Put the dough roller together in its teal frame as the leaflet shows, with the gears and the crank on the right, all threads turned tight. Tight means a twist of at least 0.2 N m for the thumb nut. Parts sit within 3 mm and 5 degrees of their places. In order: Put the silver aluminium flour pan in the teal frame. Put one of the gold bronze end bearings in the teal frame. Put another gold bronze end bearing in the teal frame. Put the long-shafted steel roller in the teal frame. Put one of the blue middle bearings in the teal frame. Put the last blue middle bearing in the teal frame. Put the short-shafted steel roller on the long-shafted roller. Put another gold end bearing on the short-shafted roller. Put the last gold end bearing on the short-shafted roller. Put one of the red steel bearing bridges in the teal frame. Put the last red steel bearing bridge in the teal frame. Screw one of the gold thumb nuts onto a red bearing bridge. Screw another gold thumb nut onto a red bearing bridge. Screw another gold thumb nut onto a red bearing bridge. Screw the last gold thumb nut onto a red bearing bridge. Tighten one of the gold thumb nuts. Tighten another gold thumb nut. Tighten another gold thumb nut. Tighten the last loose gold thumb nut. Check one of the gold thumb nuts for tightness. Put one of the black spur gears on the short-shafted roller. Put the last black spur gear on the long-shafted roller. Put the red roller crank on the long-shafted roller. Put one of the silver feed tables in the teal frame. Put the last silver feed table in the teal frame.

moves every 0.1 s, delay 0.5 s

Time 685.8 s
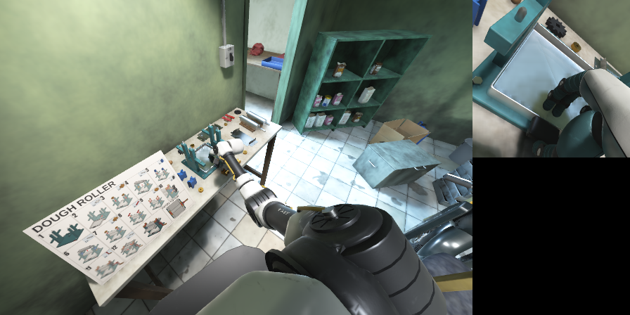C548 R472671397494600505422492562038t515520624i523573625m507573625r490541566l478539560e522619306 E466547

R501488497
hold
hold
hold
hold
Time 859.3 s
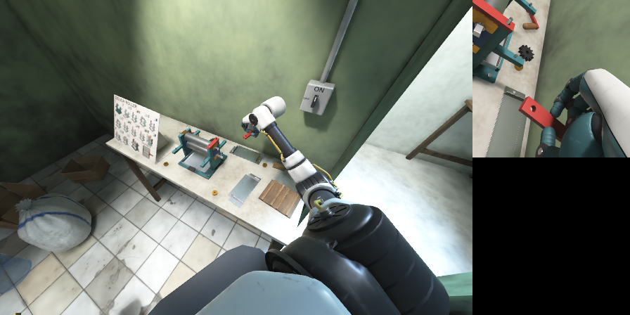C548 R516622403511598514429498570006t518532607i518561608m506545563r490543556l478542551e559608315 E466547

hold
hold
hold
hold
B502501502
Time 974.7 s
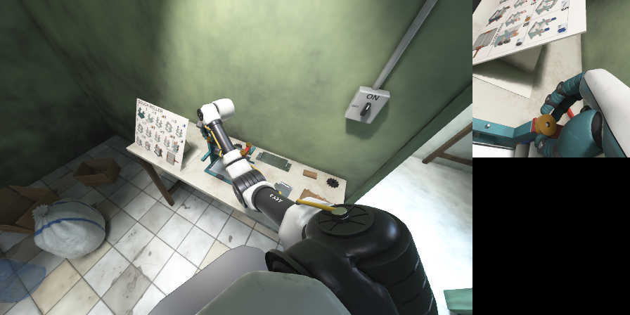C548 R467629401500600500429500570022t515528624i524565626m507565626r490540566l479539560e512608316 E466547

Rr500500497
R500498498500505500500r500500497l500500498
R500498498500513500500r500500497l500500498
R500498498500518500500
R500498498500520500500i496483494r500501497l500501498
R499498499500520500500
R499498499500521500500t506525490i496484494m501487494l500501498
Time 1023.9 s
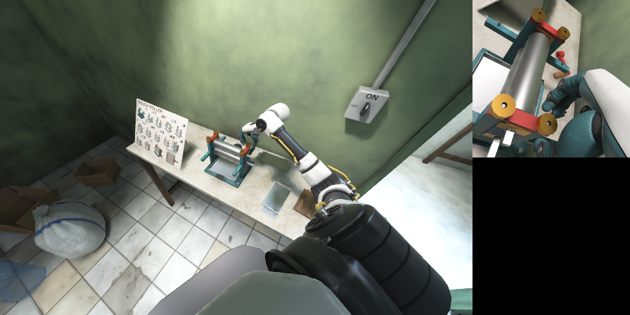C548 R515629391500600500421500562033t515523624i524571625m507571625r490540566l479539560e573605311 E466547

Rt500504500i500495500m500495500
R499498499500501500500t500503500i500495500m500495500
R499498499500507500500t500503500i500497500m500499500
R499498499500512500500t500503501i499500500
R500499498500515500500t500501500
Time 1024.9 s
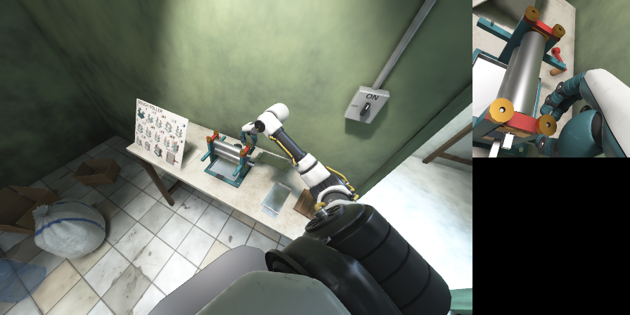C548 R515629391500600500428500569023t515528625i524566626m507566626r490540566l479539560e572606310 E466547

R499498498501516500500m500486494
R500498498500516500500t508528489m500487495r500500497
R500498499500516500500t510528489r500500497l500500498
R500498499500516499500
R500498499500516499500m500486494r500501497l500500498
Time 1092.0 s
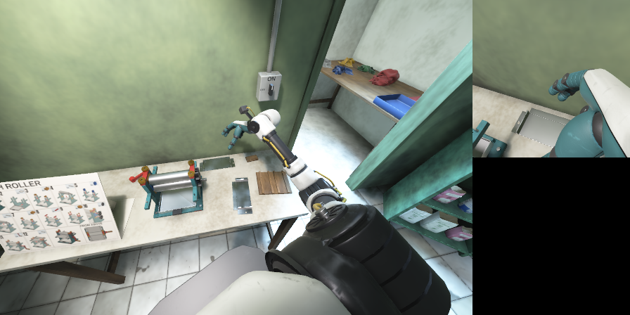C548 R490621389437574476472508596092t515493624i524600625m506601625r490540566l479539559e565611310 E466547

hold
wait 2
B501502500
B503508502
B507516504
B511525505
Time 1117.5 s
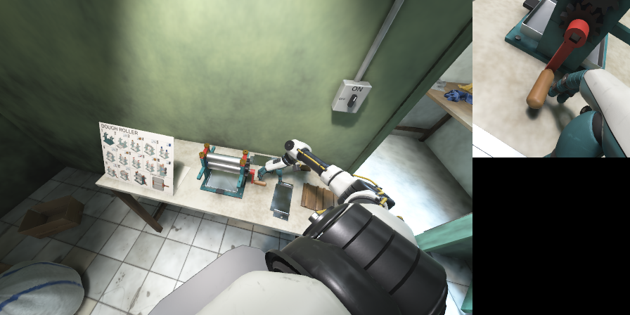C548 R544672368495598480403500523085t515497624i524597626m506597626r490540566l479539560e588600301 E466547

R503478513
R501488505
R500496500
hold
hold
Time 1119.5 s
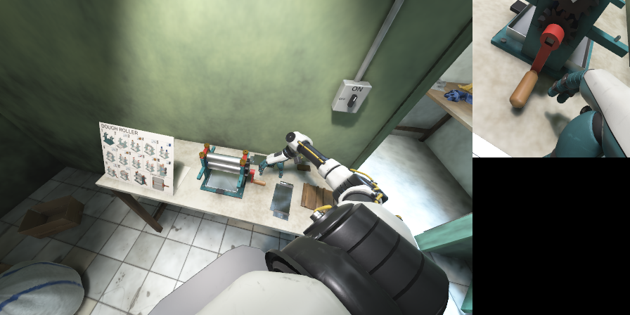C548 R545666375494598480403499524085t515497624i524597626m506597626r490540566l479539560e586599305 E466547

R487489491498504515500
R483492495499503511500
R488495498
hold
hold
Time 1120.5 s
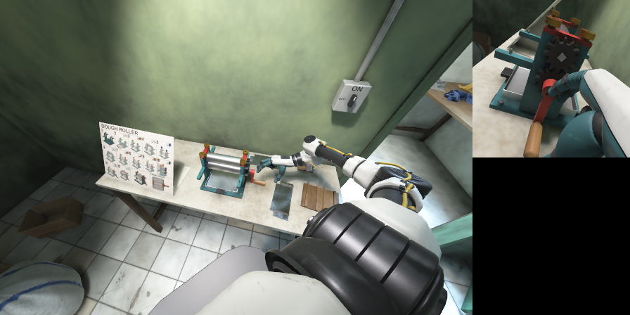C548 R538656365452585480415460535085t515497624i524597626m506597626r490540566l479539560e598586302 E466547

R494498501
R494499500
R494499500
R495498500
hold
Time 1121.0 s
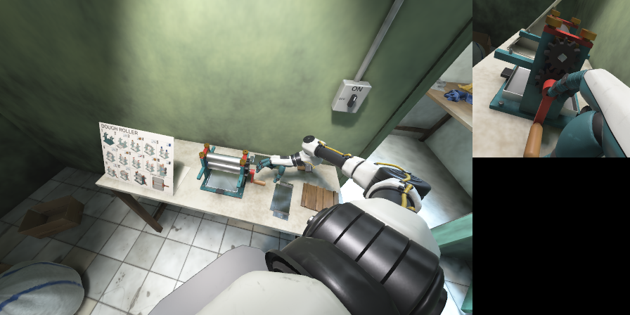C548 R537656365452585480415461535085t515497624i524597626m506597626r490540566l479539560e598586302 E466547

hold
hold
R505499499499501498500t500508500i500493500m500492500
R510499500498503495500t500512500i500490500m500489500
R509499505497506491500t500511500i500490500m500489500
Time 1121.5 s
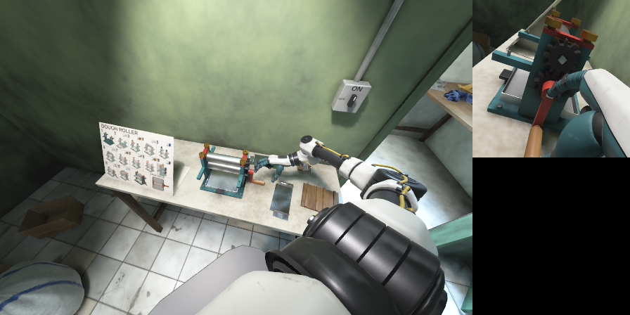C548 R535656366452585480415460535084t515497624i524596626m506597626r490540566l479539560e597588302 E466547

R505500509496509488500t500511500i500490500m500488500
R502500510495512487500t500510500i500490500m500488500
R501500508495513487500t500510500i500489500m500488500
R500500506495513486500t500509500i500488500m500487500
R499500504494512486500t500510500i500487500m500488500
R498500502494512487500t500510500i500493500m500494500
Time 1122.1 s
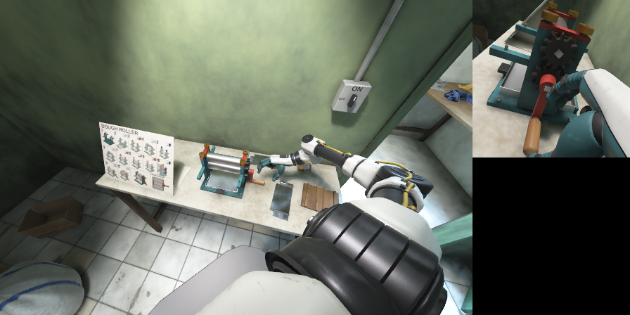C548 R538656367457588479414467540065t515507625i524587626m506587626r490540566l479539560e598584302 E466547

R498499501494511488500t500509500i500493500m500495500
R500500499495513487500t501507498i499494498m500494498l500500499
R501501499497515487500t500503500i500497500m500498500l500499500
R502501498499516488500
R502501497501517489500l500500501
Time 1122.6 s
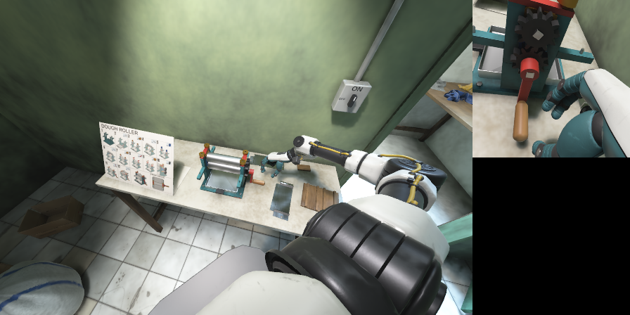C548 R540657371474594478420492560033t515521625i524570626m506568626r490540566l479539560e601579303 E466547

R503501496503517489500m500501500
R503502493505517490500
R504501490507517490500
R504501487508516491500
R504501483508516492500
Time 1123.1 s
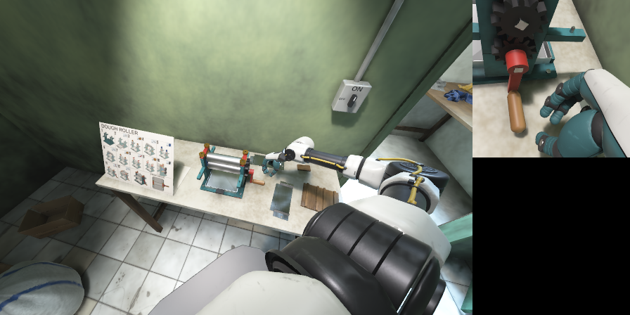C548 R541658371489596475437513577017t515530624i524563626m506562625r490540566l479539559e602579301 E466547

R505501478508517493500
R507501473509517494500
R508501468509518495500
R508501461508518496500
R509500456508518498500
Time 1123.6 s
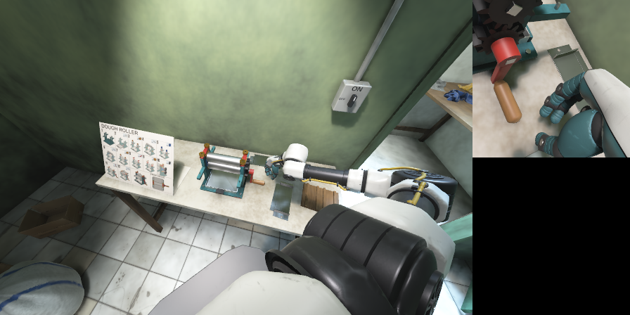C548 R543660367500599486465513593018t515530625i524563626m506563625r490540566l479539560e604581295 E466547

R510501450508518500500
R510501447507518502500
R511501443506519504500
R510500446506517504500
R506500464504511503500
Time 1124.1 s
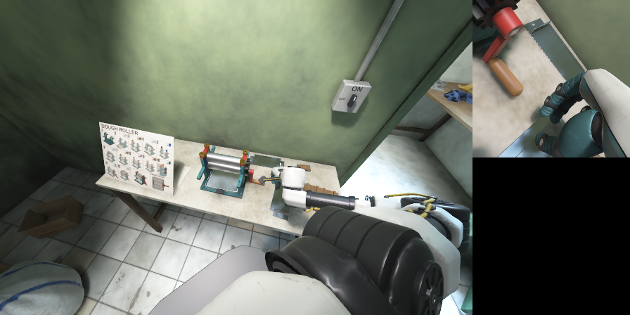C548 R548661353507600500496501600018t515530625i524563626m506563625r490540566l479539560e607589281 E466547

hold
hold
hold
hold
hold
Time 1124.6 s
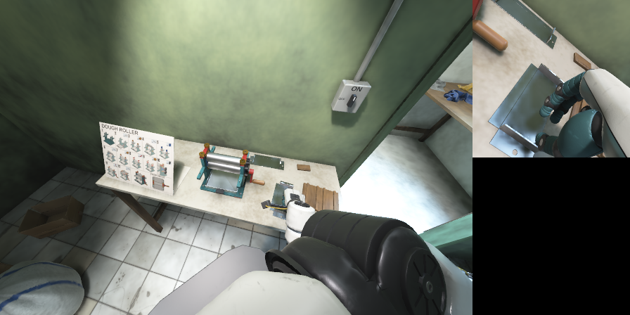C547 R554661327505599511529488595018t515530625i524563626m506563625r490540566l479539560e603598246 E466547

hold
R497499498
R497500499
hold
hold
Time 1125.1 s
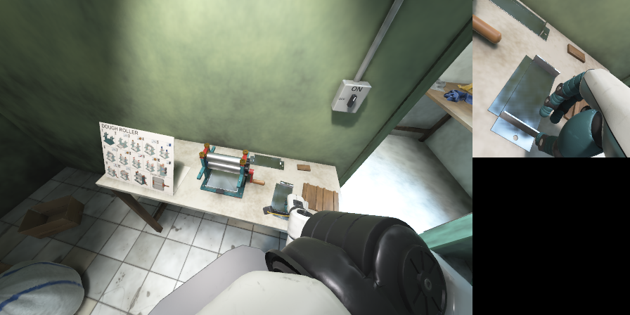C548 R555661324504599512532488594018t515530625i524563626m506563625r490540566l479539560e602598241 E466547

hold
R491509509500501500500
R485519516500502500500
R485524515
R491522508
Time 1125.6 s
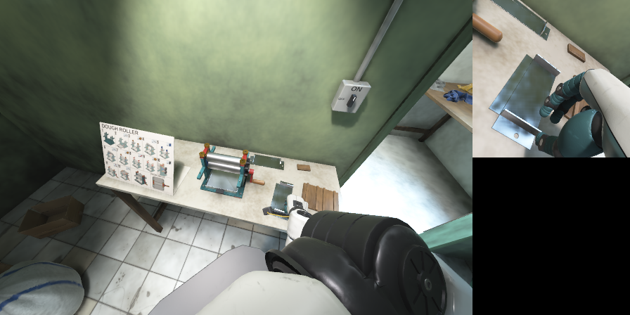C547 R555661323504599512532488594018t515530625i524563626m506563625r490540566l479539560e601599240 E466547

R496522503
R498520500
R499512500
hold
hold
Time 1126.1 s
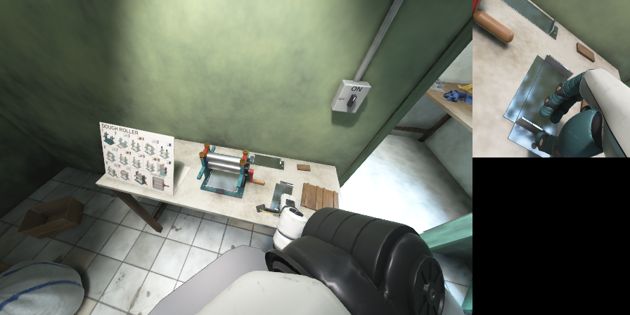C547 R551669328504599511534488593018t515530625i524563626m506563625r490540566l479539560e590611237 E466547

Rt500501500i497494500m498494500
Ri497487496m498488494
Rt503520495m499488494
Rt504521495i499487495m500488494
R499500499500501499500i499488494m501489493
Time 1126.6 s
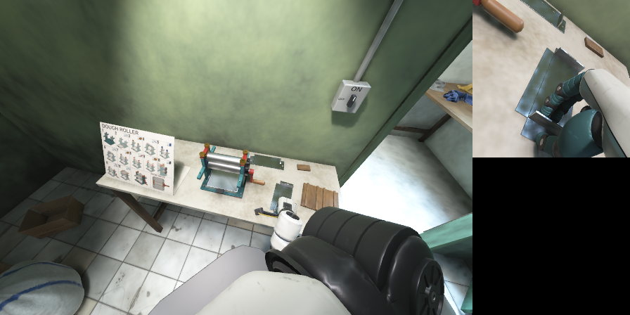C547 R550676329504599512534488593018t515531625i524563626m506563625r490540566l479539560e585615235 E466547

Rt502513496i499488494m501489493
hold
hold
R499500500t501515495
hold
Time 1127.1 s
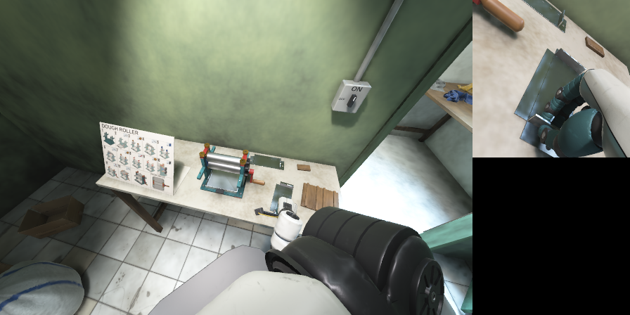C547 R550676329504599511534488593000t516539623i521553623m504553621r490540566l479539560e585615235 E466547

Rt502515495m497490494
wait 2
R499493500
R499485500
R499477500
R498471500
R498467501
R498467501
R498478500
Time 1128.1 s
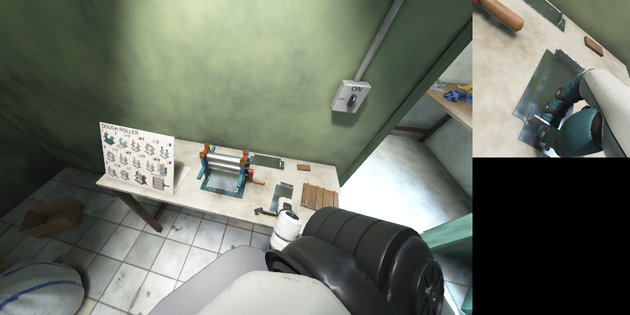C547 R550675328504599511535488593000t517538624i522551622m508551620r490540566l479539560e584615235 E466547

R498490500
hold
hold
hold
hold
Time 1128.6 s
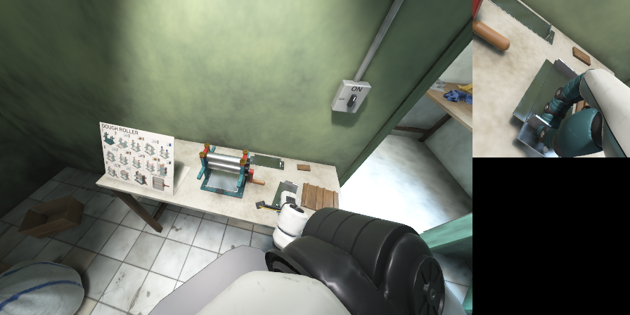C547 R550662328504599511535488593000t518537625i522551622m508551620r490540566l479539560e592610240 E466547

hold
R499499502
hold
hold
hold
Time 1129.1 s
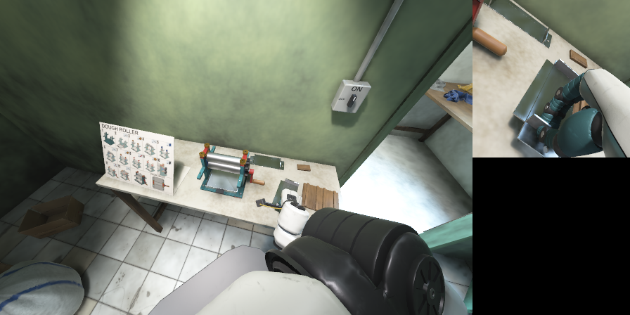C547 R550660328504599511535488593000t518537625i522551623m508551620r490540566l479539560e594609241 E466547

R492483514504497497500
R485467528508494494500
R481459535510492493500
R480459534509491493500
R479460533508490494500
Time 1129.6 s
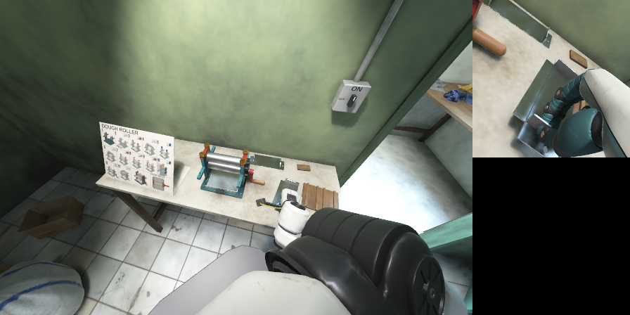C547 R550660329504599511535488593000t518537625i522551622m508551620r490540566l479539560e594608241 E466547

R477460532507489495500
R476460531507487495500
R474460531506486496500
R472461531505485497500
R471463530503484498500
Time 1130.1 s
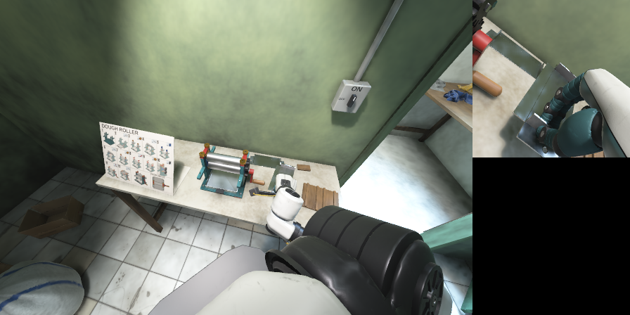C547 R544646342510597523523475594000t518537625i522551623m508550620r490540566l479539560e590614251 E466547

R469466529502483498500
R468470529501482498500
R469477528500481499500
R471483526500481499500
R473490525499481499500
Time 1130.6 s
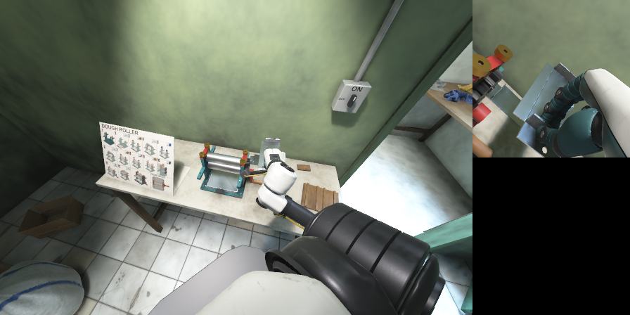C547 R533626358510593535499464593000t518537625i522551623m508550620r490540566l479539560e587617271 E466547

R474496525498482500500
R476502524498482500500
R478506523497481500500
R482511521497481500500
R486513520497482500500
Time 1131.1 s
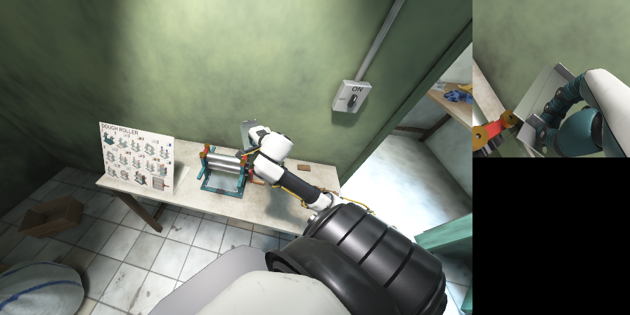C548 R518613373501593538468465588000t518537625i522551623m508550620r490540566l479539560e584612291 E466547

R489516519497482500500
R492517517496482501500
R496518514496481501500
R499518513496481501500
R503518511497482502500
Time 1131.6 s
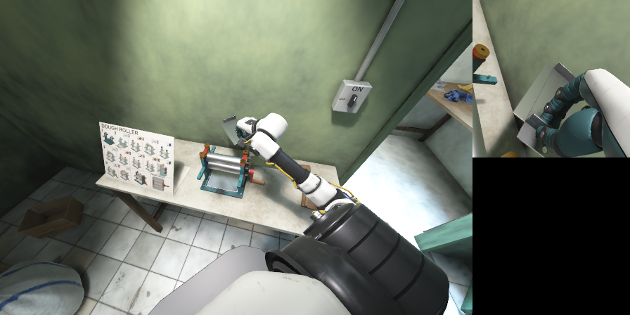C548 R506614385491595531440470574000t518537625i522551623m508550620r490540566l479539560e576611301 E466547

R506519508497482502500
R510520504497482502500
R513521502497482502500
R514521498498484502500
R513519495499487501500
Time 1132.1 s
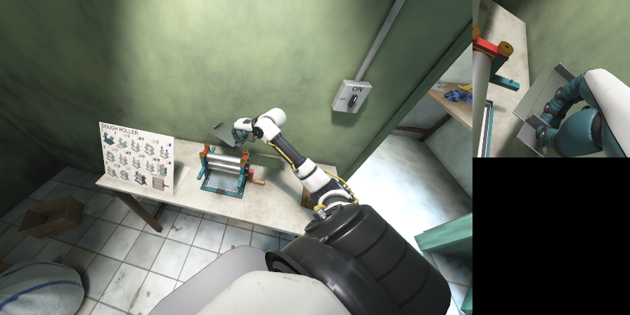C548 R503624393483596520419475553000t518537625i522551623m508550620r490540566l479539560e572608308 E466547

R508511495500493501500
R503502497
hold
hold
hold
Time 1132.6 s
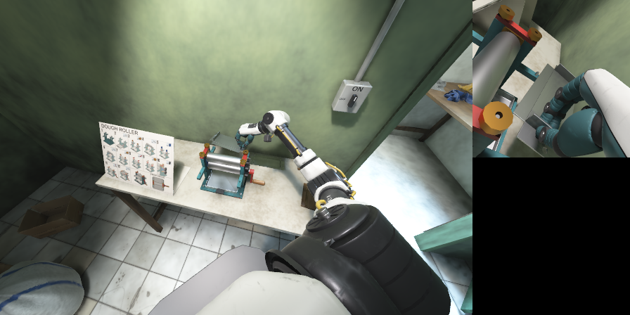C548 R508635396475597508407474527000t518537625i522551623m508550620r490540566l479539560e570604314 E466547

hold
hold
R500497497
hold
hold
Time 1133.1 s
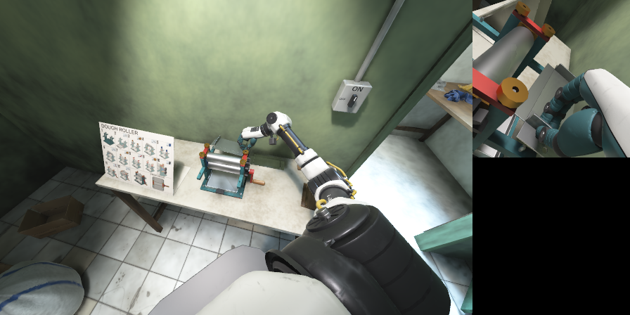C548 R510639395474596506406474521000t518537625i522551623m508550620r490540566l479539560e571603314 E466547

hold
R499500494500497502500
R498503489501494503500
R497504487501493503500
R497504487501494502500
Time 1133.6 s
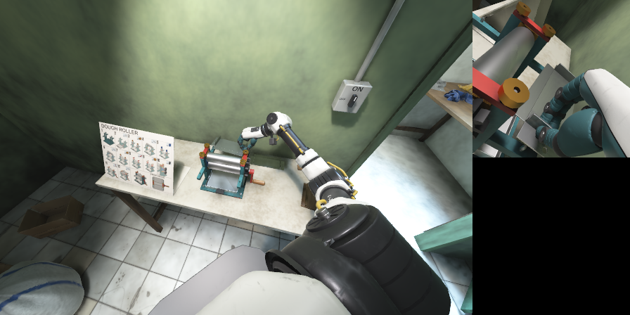C548 R510639394474597506406474521000t518537625i522551623m508550620r490540566l479539560e571603314 E466547

R498501491501496501500
R499499495500498501500
hold
hold
hold
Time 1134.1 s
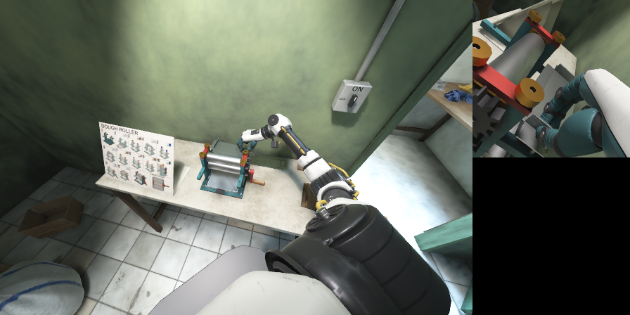C548 R509640391471596504405471514000t518537625i522551623m508550620r490540566l479539560e572603313 E466547

R499498499
R499499499500499500500
R499500499
R500501499
R500501499
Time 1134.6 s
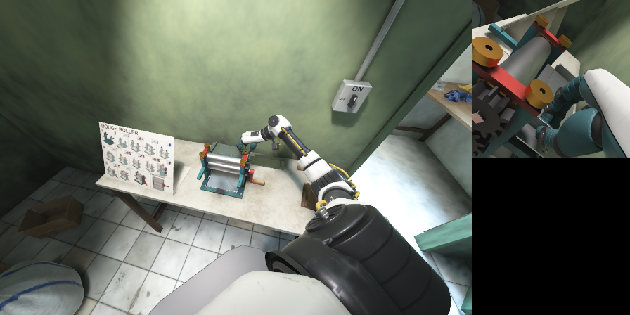C548 R509641389470595503405470511000t518537625i522551623m508550620r490540566l479539560e573604312 E466547

R500502498
R499502498
R499502498
R499501499501499501500
R500500499501497501500
